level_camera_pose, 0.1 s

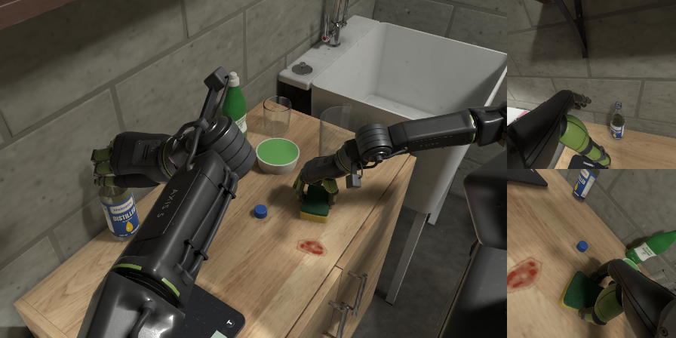R 145 776 754, 0 100 1, -94 0 34, 42, tips 14 12 125, 24 69 126, 7 69 126, -10 41 65, -21 39 58. L -168 462 527, -16 82 55, 98 22 -4, 96, tips 15 12 123, 21 -106 124, 4 -106 125, -13 -107 122, -28 -104 102. Camera 1598, 0 67 74, 100 0 0
R536694438500600501406500534042t500500500i500500500m500500500r500500500l500500500 L458616382484582555598522496096t500500500i500500500m500500500r500500500l500500500

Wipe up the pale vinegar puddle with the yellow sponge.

R536694438501600501406500534027t500507500i500496499m500496499
